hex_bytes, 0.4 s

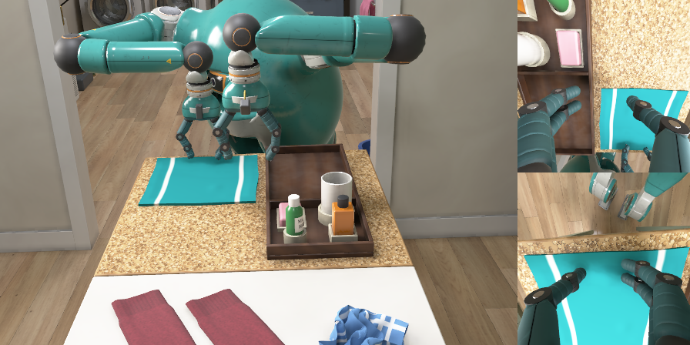R -156 569 1379, -1 100 0, 100 1 -2, 50, tips 0 -34 146, 12 33 147, -12 33 147. L -39 467 1125, 0 100 -1, -100 0 4, 65, tips 0 42 145, 12 -41 147, -12 -40 146. Base. Camera 1398, -2 42 91, 100 4 0

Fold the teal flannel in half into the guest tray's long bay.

80080080080080080099C800800800800800800800800800692BF09507F18027CF7A8800800800800800800800800800800800800
